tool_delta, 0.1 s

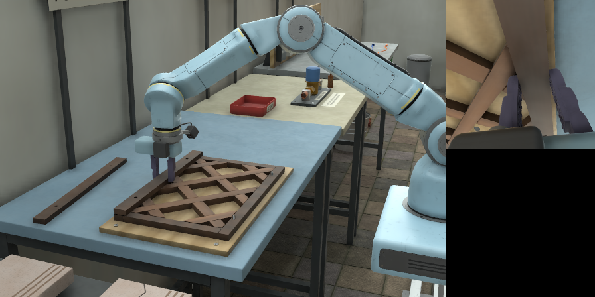R -129 488 1237, 0 100 0, -93 0 37, 29. Base. Camera 530, 0 32 95, 100 1 0

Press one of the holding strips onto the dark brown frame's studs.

R500500509500500500471
